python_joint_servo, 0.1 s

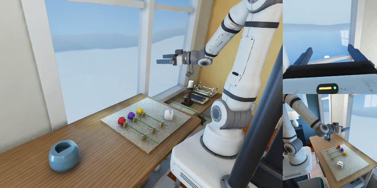R joints 30 -6 144 107 62 38, 488 -28 403, 86 48 -17, -49 87 -4, 106. Torso joints 492. Camera -157 617 616, 71 -56 -43, -60 -80 4
arm.servo_j([0.521, -0.109, 2.508, 1.873, 1.084, 0.671])
arm.gripper.move(0.106)
torso.move(0.492)

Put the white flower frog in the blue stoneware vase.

arm.servo_j([0.536, -0.089, 2.505, 1.813, 1.033, 0.442])
arm.gripper.move(0.103)
